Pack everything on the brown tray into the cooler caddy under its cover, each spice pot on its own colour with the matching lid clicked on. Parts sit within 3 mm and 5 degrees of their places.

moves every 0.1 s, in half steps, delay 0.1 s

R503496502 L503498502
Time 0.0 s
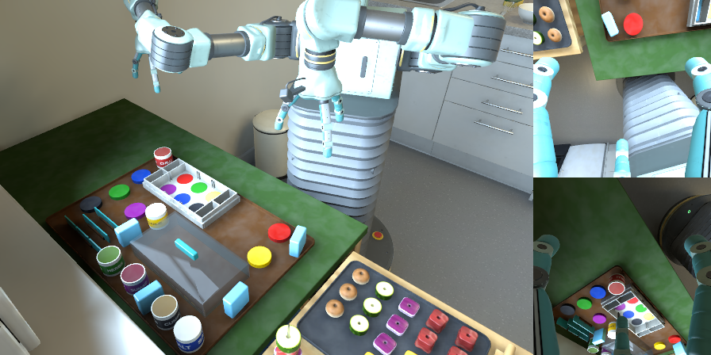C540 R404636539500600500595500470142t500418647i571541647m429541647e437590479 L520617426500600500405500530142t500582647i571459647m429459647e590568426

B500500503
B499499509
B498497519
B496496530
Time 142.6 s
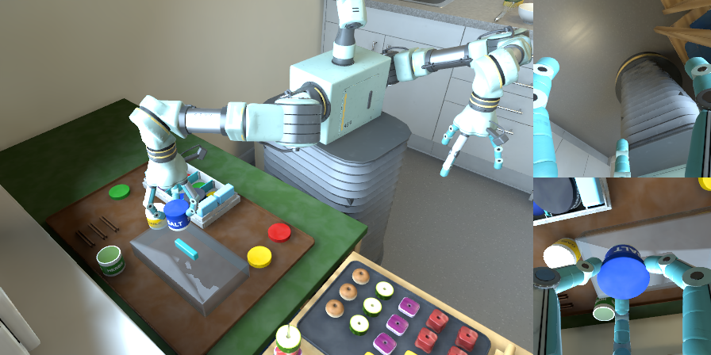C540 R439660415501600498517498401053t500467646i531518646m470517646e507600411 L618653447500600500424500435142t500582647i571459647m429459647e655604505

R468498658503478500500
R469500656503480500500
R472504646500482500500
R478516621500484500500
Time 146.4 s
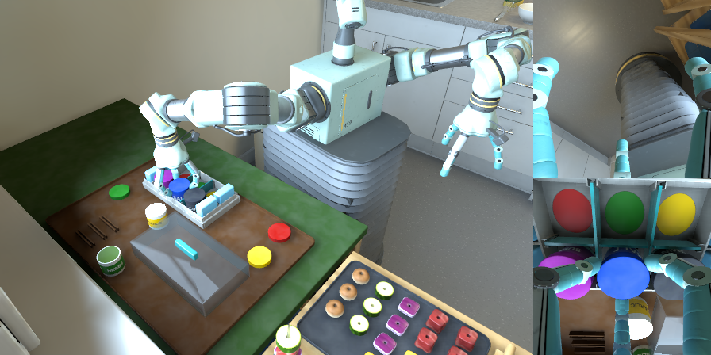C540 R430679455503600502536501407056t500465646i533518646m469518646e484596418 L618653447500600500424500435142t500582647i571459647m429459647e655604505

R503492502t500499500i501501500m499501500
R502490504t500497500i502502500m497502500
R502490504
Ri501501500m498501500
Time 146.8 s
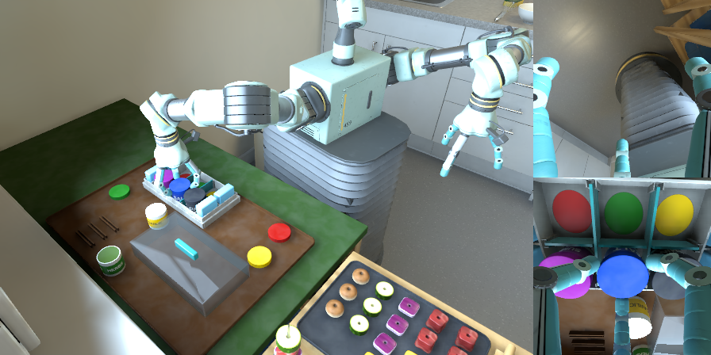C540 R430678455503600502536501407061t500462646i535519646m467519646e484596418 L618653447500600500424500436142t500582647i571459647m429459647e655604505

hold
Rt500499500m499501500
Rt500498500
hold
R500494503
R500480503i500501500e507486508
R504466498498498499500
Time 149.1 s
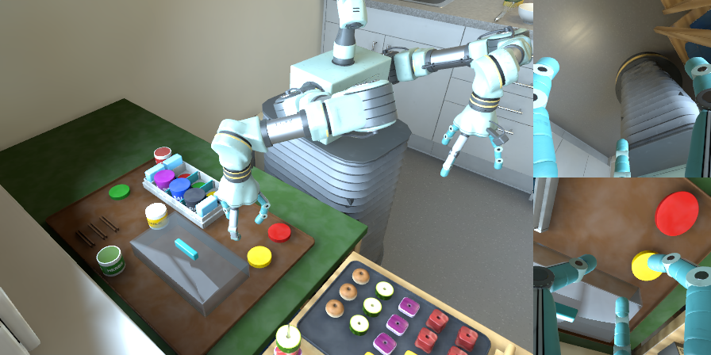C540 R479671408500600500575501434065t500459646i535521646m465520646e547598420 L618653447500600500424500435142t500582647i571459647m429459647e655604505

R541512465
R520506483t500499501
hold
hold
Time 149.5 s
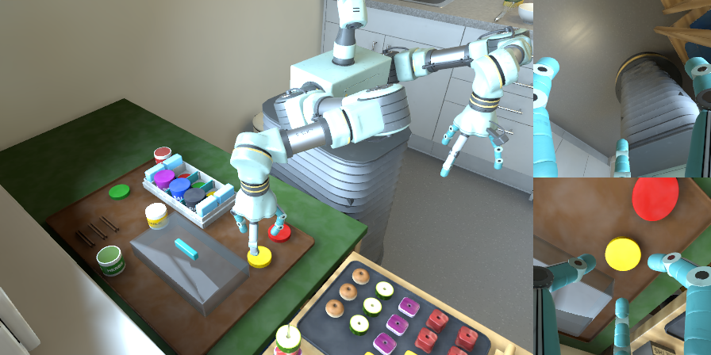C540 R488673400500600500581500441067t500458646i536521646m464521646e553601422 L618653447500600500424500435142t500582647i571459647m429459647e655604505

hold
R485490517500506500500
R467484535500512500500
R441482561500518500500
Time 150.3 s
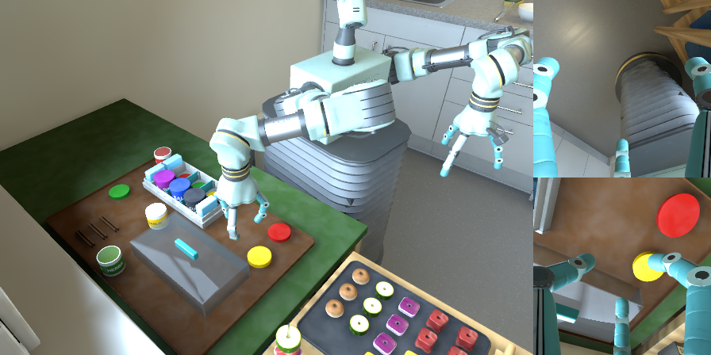C540 R475671412500600500573500432068t500458647i536521646m464521646e544597419 L618653447500600500424500435142t500582647i571459647m429459647e655604505

R395498609500530500500e385476485
R392500609502532501500e376482486
R394500611502532501500
R392500609502532501500
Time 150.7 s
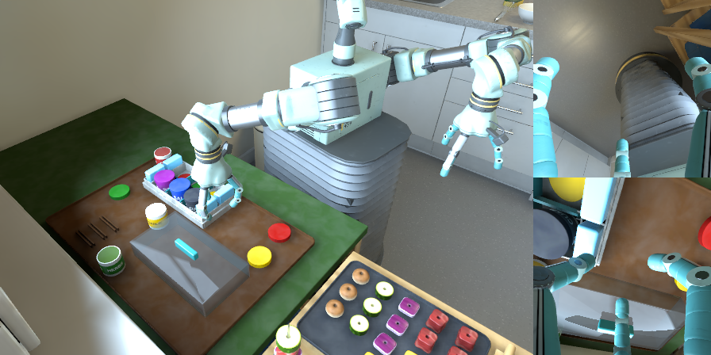C540 R458671428501600500561499421068t500458647i536521646m464521646e526593417 L618653447500600500424500435142t500582647i571459647m429459647e655604505

R395500609502532501500
R396498607502530501500
R400498602502528501500t500501500
R414498590499524502500t500505499i495497499m504497500
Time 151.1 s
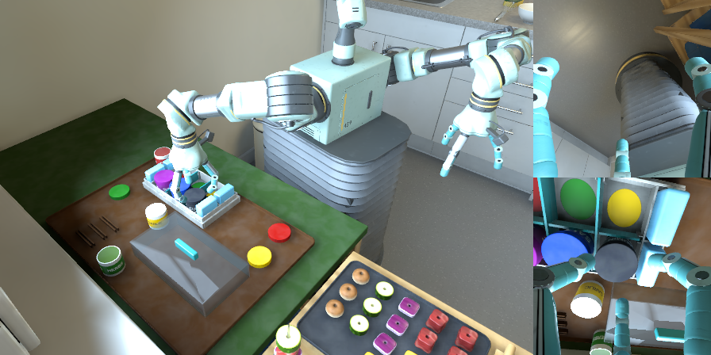C540 R442671444501600500547500412068t500458647i536521646m464521646e504591417 L618653447500600500424500435142t500582647i571459647m429459647e655604505

R432500572499520502500t500501500i499500500m501499501
R457500548499514502500
R478498526502508501500
hold
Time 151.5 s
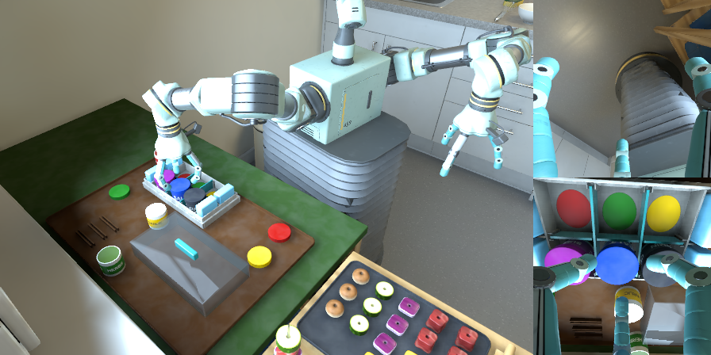C540 R431672454500600499537499407065t500459647i534520646m465520647e488591420 L618653447500600500424500435142t500582647i571459647m429459647e655604505

Ri501500500
hold
hold
R498514503t500501500i499499500m502499500
R498528503i499500500m501500500
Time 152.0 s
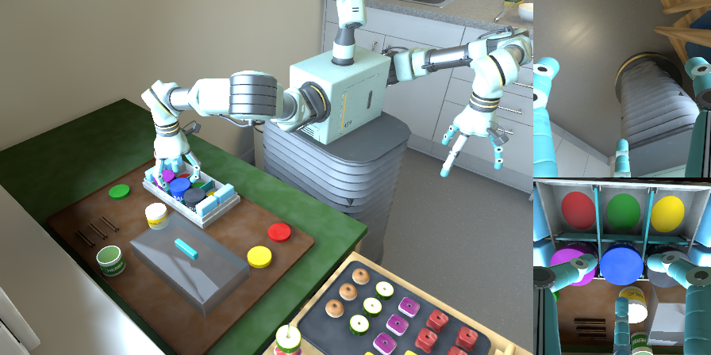C540 R431672455500600500537500407066t500459647i535520646m464520647e487592420 L618653447500600500424500435142t500582647i571459647m429459647e655604505

R498536503e488516493
R499534502
R499522502
hold
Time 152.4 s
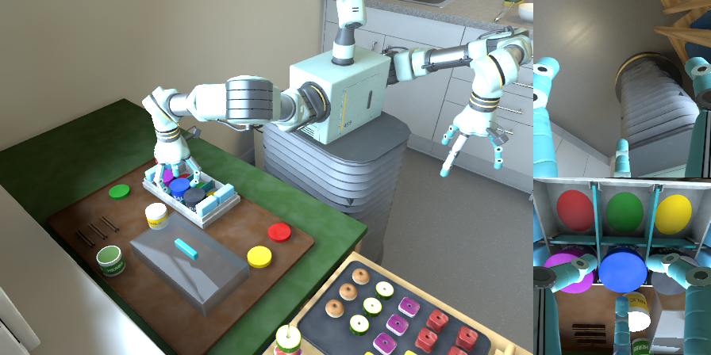C540 R430676455500600501537500407064t500460647i534520646m466520647e485594419 L618653447500600500424500435142t500582647i571459647m429459647e655604505

hold
hold
hold
Rt500505500i496497500m505497500
R500498503
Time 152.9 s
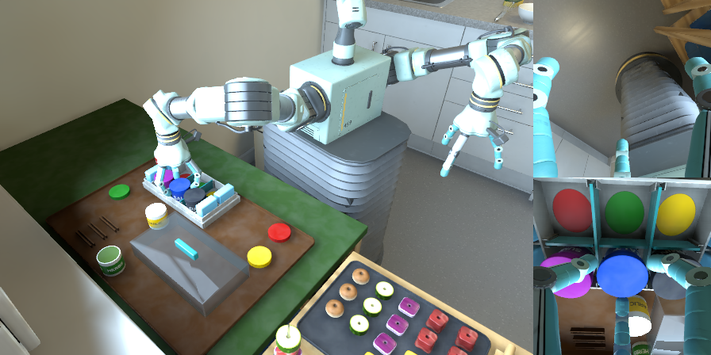C540 R430678455500600500537500407064t500460647i534520646m466520647e485595419 L618653447500600500424500435142t500582647i571459647m429459647e655604505

Rt500505500
Rt500501500i501500500m505497500
Rt500505499i495497499m506496498
Rt500509497i489494497m511494496
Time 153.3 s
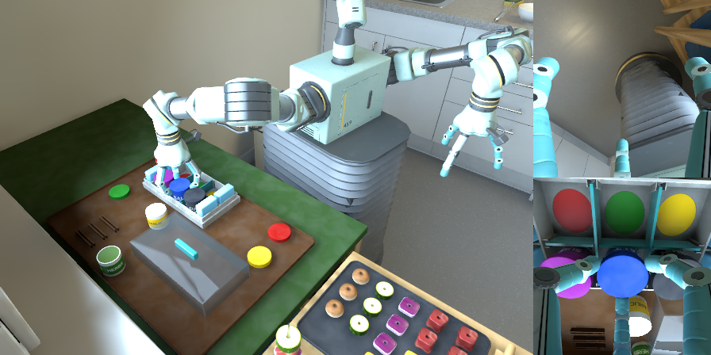C540 R430678455500600500537500407057t500464647i532519647m469518647e485595419 L618653447500600500424500435142t500582647i571459647m429459647e655604505

Rt500512496i484491495m514492494
Rm513492495
hold
hold
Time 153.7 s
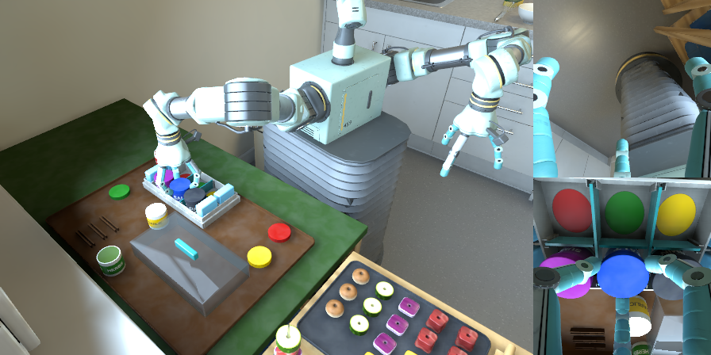C540 R430678455500600500537500407054t500466646i532518646m471517646e485595419 L618653447500600500424500435142t500582647i571459647m429459647e655604505

R500480503
R500460503
R500436503
R500420503
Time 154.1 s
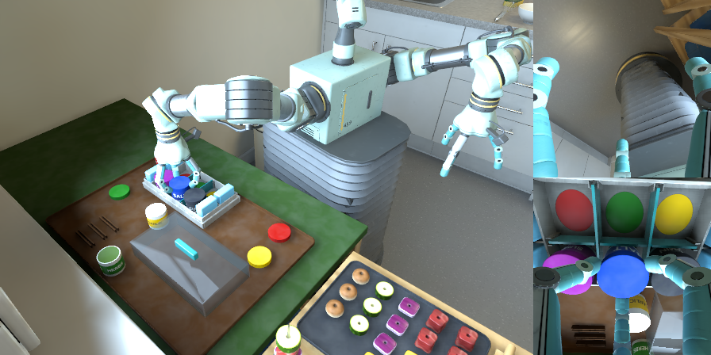C540 R430675455500600500537500407054t500465646i532518646m471517646e485594419 L618653447500600500424500435142t500582647i571459647m429459647e655604505

R499422502
R497434500
R497456500
hold
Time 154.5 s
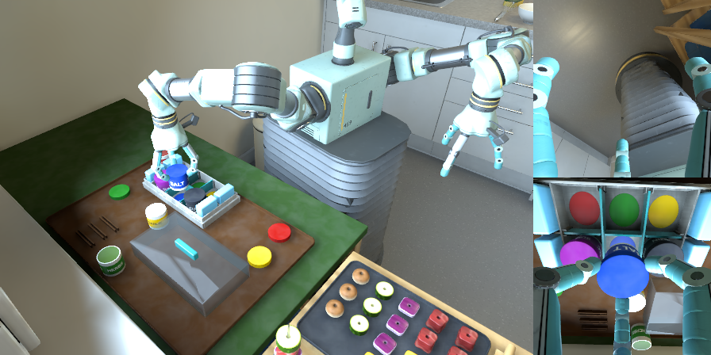C540 R430665455500600500537500407054t500465646i532518646m471517646e489589422 L618653447500600500424500435142t500582647i571459647m429459647e655604505

hold
hold
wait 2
R499504502501500496500
R499514502500500493500
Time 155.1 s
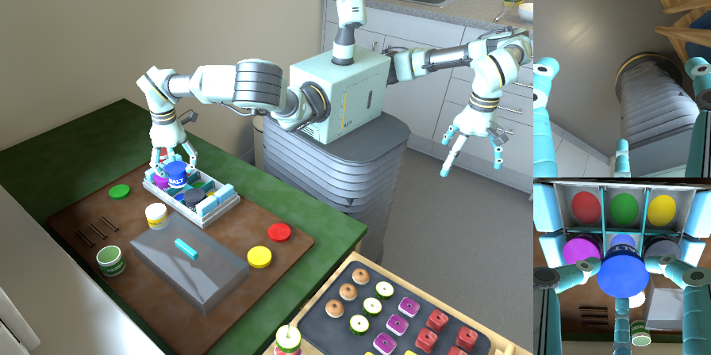C540 R430663455500600500537500407054t500465646i532518646m471517646e489587422 L618653447500600500424500435142t500582647i571459647m429459647e655604505

R499534502
R499550502501500496500
R500562503
R500562503i485490495m513493496
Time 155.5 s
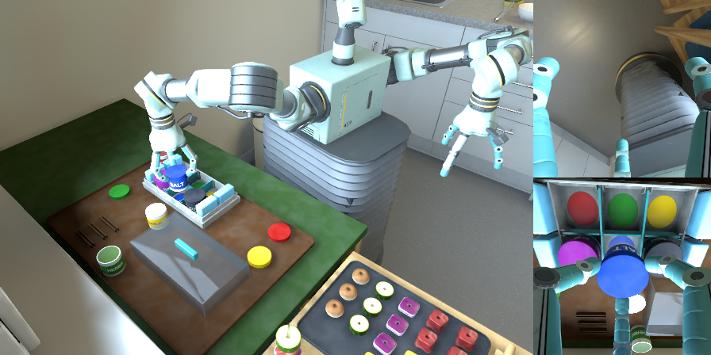C540 R430667454503600501537500407054t500465646i532518646m471517646e487589422 L618653447500600500424500435142t500582647i571459647m429459647e655604505

R500554503
R500540503
R500524503
hold
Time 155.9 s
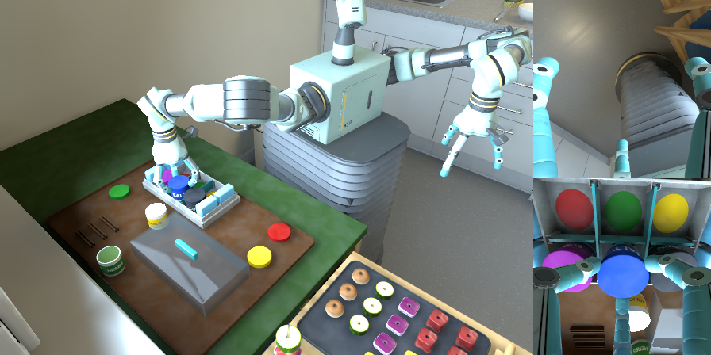C540 R430676454503600501537500407054t500465646i532518646m471517646e484594419 L618653447500600500424500435142t500582647i571459647m429459647e655604505

R500502503
hold
hold
R500500503
R500502503
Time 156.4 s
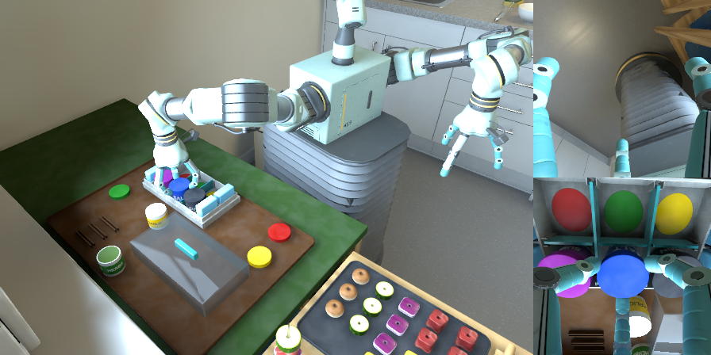C540 R430678455503600501537500407054t500465646i532518646m471517646e483595419 L618653447500600500424500435142t500582647i571459647m429459647e655604505

R500502503
Rt500508498i488493497m509495498
R500500503t500503499i496498499m503498499
R502500504t500499500i501500500m499500500
R502498504t500498500i502501500m498501500
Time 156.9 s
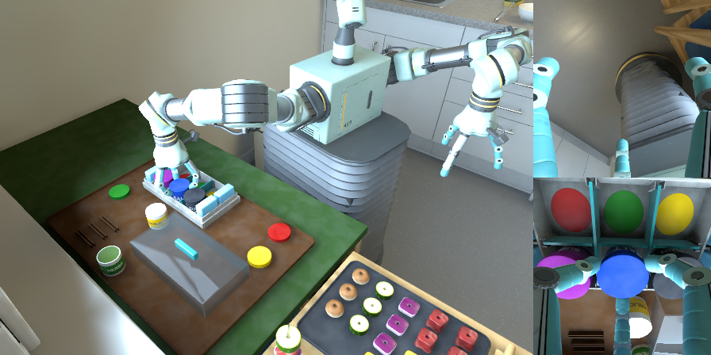C540 R430679455503600501537500407057t500464646i533518646m470518646e483596419 L618653447500600500424500435142t500582647i571459647m429459647e655604505

R504496505t500499500i501500500m500501500
R504492505t500499500i501501500m499501500e508492503
R504490505t500497500i503502500m498502500
R502490504m497502500
Ri501501500m498501500
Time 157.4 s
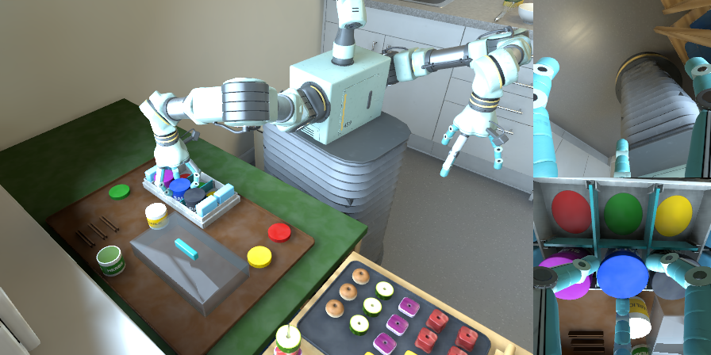C540 R431678455503600501537500407061t500462646i535519646m468520646e484595419 L618653447500600500424500436142t500582647i571459647m429459647e655604505

hold
Rt500499500m498500500
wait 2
R500480503
R506466499
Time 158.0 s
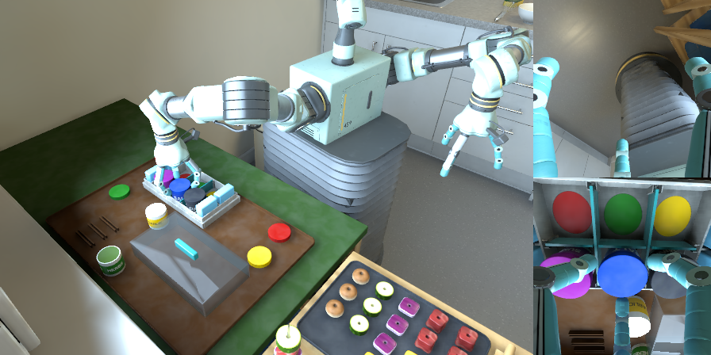C540 R431678455503600501537500407065t500460646i535520646m465520646e484594420 L618653447500600500424500435142t500582647i571459647m429459647e655604505

R525458479500494500500
R552462454500488500500
R576472427500482500500
R592484412500478500500
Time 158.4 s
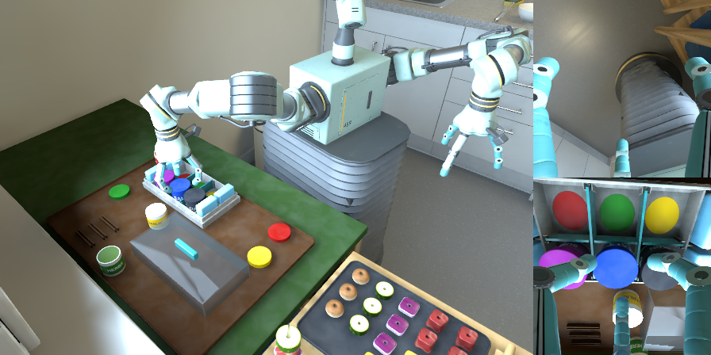C540 R433673452503600501539500408065t500460646i535520646m465520646e489592419 L618653447500600500424500435142t500582647i571459647m429459647e655604505

R600492405499474502500
R603496404499472502500e642508486
R604498405499470502500e641510494
R604498405499470502500
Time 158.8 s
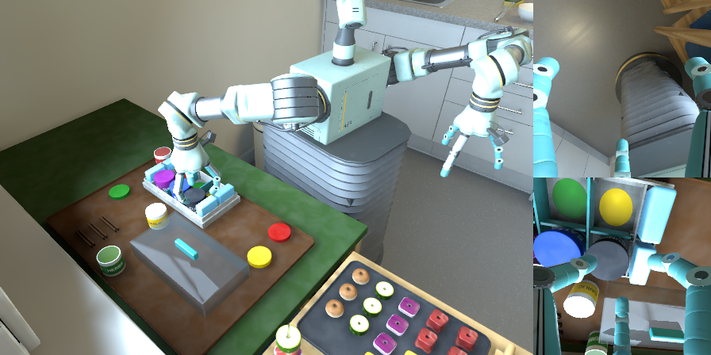C540 R448671438502600502550500413065t500460646i535520646m465520646e510592416 L618653447500600500424500435142t500582647i571459647m429459647e655604505

R606498404497468500500
R604498403497468500500
R605498401497468500500
R604498403497468500500
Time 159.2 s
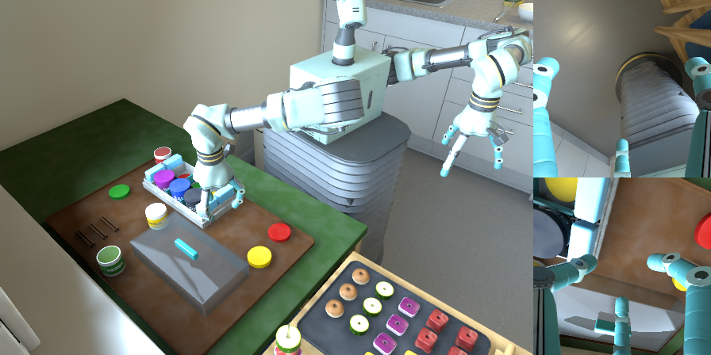C540 R464671423501600501564500423065t500460646i535520646m465520646e530594417 L618653447500600500424500435142t500582647i571459647m429459647e655604505

R602500406497470500500e602526523
R598500411497472500500t500498500i501501500m499501500e589526524
R583506424498476499500e570526519
R564512443498480499500e551526512
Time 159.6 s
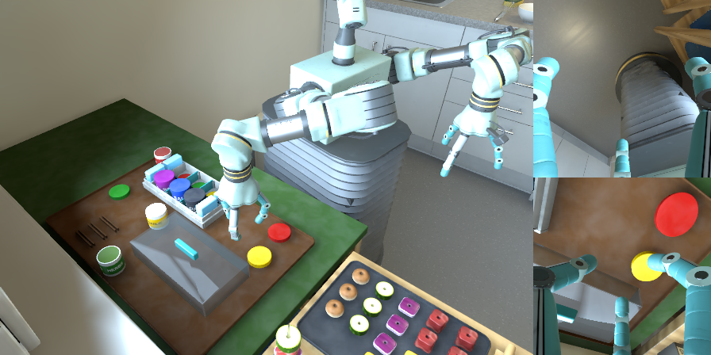C540 R480671408500600500575500434065t500460646i535520646m465520646e547598420 L618653447500600500424500435142t500582647i571459647m429459647e655604505

R539510464498486499500
Rm499500500
hold
R502498501500498500500
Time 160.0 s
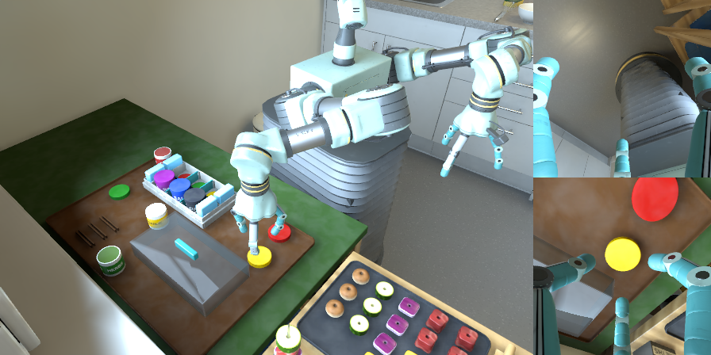C540 R488673400500600500581500441067t500458646i536521646m464521646e553601422 L618653447500600500424500436142t500582647i571459647m429459647e655604505

hold
hold
R500522503
R499546504
R499572504
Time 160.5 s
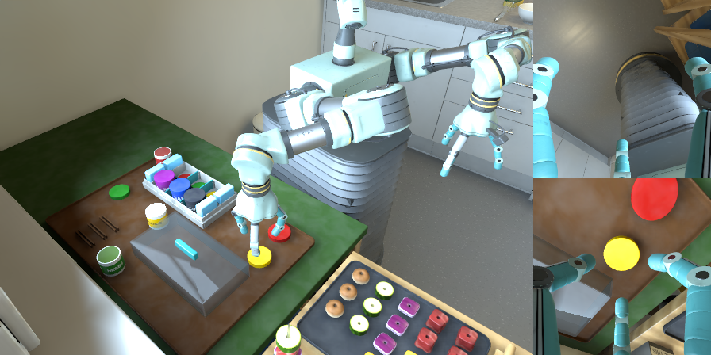C540 R488674400500600500581500442068t500458646i536521646m464521646e553602422 L618653447500600500424500436142t500582647i571459647m429459647e655604505

R499582504
R500574503
R499556504
R499534504
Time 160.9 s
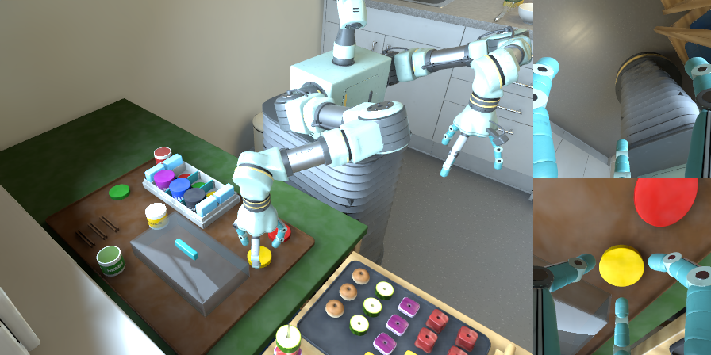C540 R488685400500600501581500442068t500458646i536521646m464521646e553610417 L618653447500600500424500435142t500582647i571459647m429459647e655604505

hold
R500504503
hold
hold
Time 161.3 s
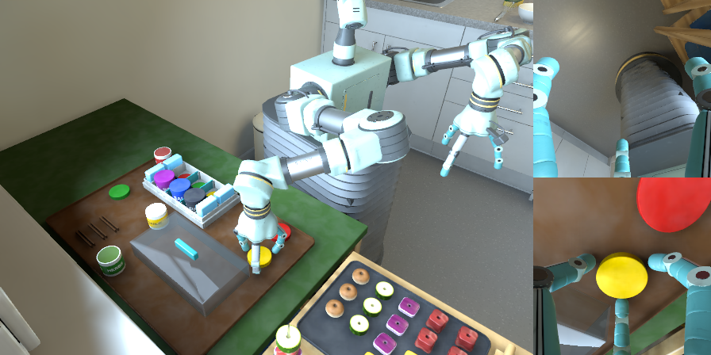C540 R488689401500600500581500442068t500458646i536521646m464521646e554614416 L618653447500600500424500435142t500582647i571459647m429459647e655604505

Rt500508500i493496500m507496500
Rt500504500i495497500m505497500
Rt500517496i478488494m522488494
Rt500530488i462478480m538478480
Rt500540480i454474467m546474467
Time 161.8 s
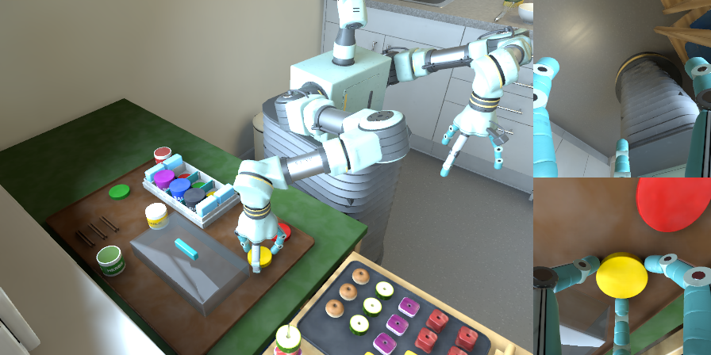C540 R488690400500600500581500442056t500464646i531518646m469518646e553614416 L618653447500600500424500435142t500582647i571459647m429459647e655604505

Rt500539480
Ri456475468m544475468
hold
hold
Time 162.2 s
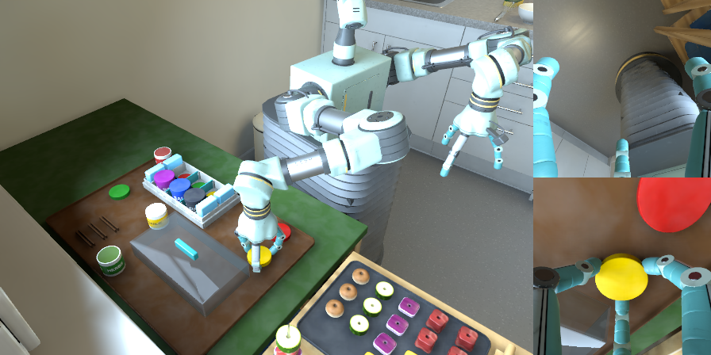C540 R488690400500600500581500442051t500467645i529517645m471517645e553614416 L618653447500600500424500436142t500582647i571459647m429459647e655604505

R500476503
R502452501
R500418500e501440526
R494396505
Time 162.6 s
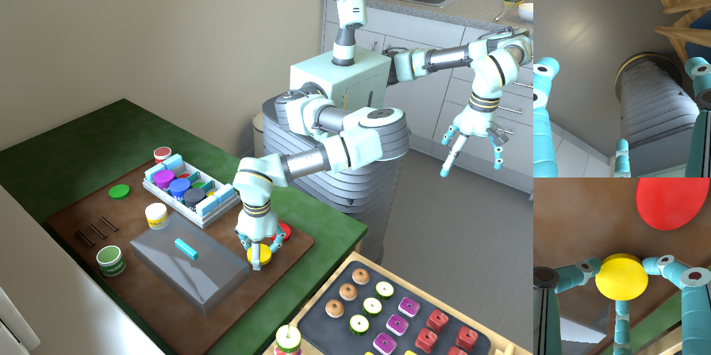C540 R488686400500600500581500442051t500467645i529517645m471518645e554612417 L618653447500600500424500435142t500582647i571459647m429459647e655604505

R462404522498500503500
R423426540495500506500
R391456557493500510500
R373478565493500512500e409464482
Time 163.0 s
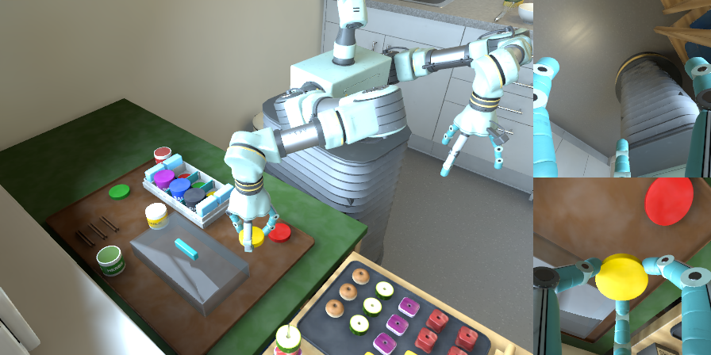C540 R482673403498600499581501442051t500467645i529517645m471518645e550601420 L618653447500600500424500435142t500582647i571459647m429459647e655604505

R366490570493500512500t500536481m543473468
R363496571492500514500
R362496572492500514500
R362498572492500514500
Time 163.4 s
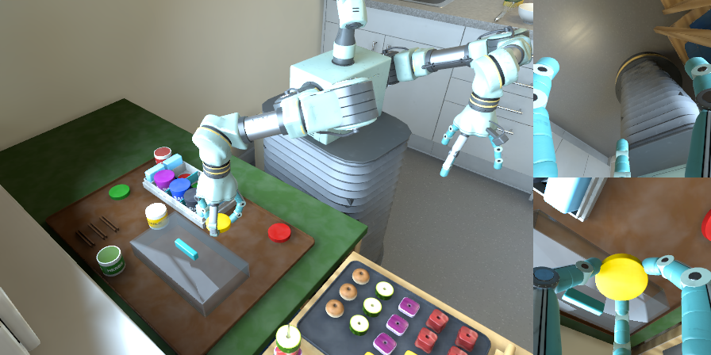C540 R461672413492600494581503442051t500467645i528517645m470517645e535595417 L618653447500600500424500435142t500582647i571459647m429459647e655604505

R362498572492500514500
R362498572492500514500
R365498572492500514500
R370498568492500514500e377488516
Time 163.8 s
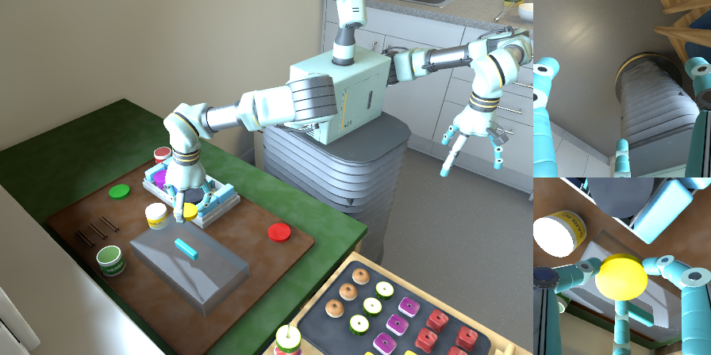C540 R439672423486598490581506442051t500467645i528517645m470517645e515592416 L618653447500600500424500435142t500582647i571459647m429459647e655604505

R389502560e393494518
R413506548497500508500e414500516
R445506531
hold
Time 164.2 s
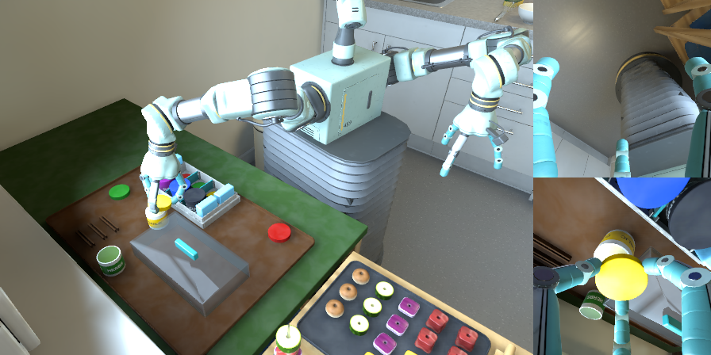C540 R422672431481597487581508442051t500467645i528517645m470517645e497590419 L618653447500600500424500435142t500582647i571459647m429459647e655604505

hold
hold
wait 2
R500506503
R500514503
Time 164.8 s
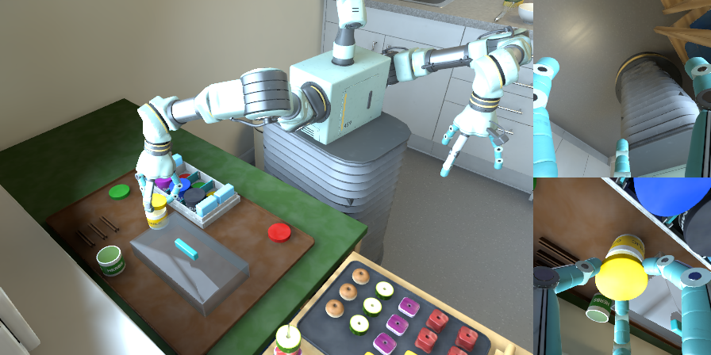C540 R420673432480597487581509442051t500467645i528517645m470517645e493591419 L618653447500600500424500435142t500582647i571459647m429459647e655604505

R500522503
R500522503
R499516502
R497508500
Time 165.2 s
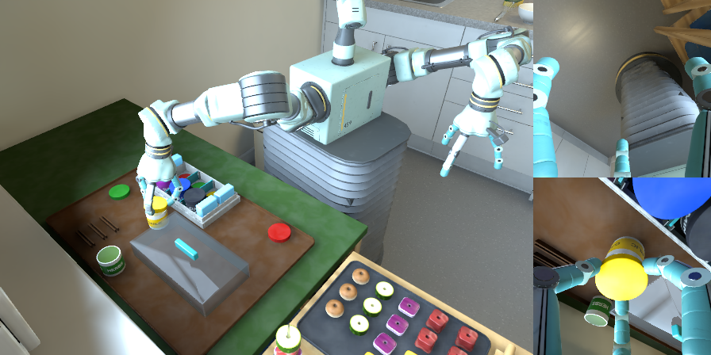C540 R420676432480597487581509442051t500467645i528517645m470517645e492592419 L618653447500600500424500435142t500582647i571459647m429459647e655604505

R496504499501502498500
R494502498502502497500
R494504498507500490500
R492504497509500484500
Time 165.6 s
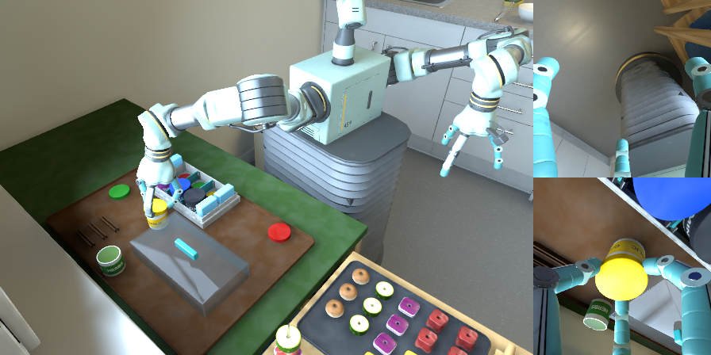C540 R419677432481597488580509441051t500467645i528517645m470517645e491593418 L618653447500600500424500436142t500582647i571459647m429459647e655604505

R493506500513500479500
R493506500514500478500
R493506500515500476500
R496508499515500476500
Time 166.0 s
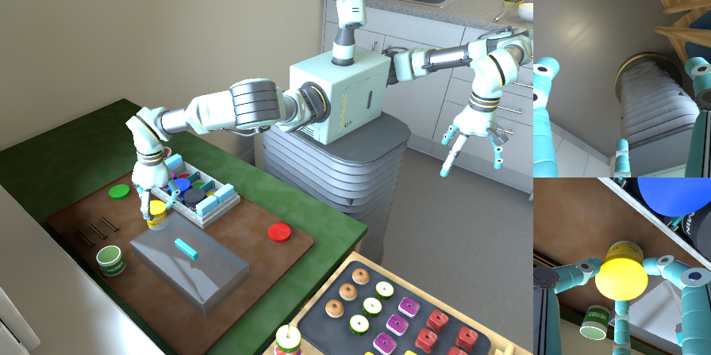C540 R418678432489599494581505442051t500467645i528517645m470517645e487595418 L618653447500600500424500435142t500582647i571459647m429459647e655604505

R497514500
R499520502
R499526502i457474468
R500532503
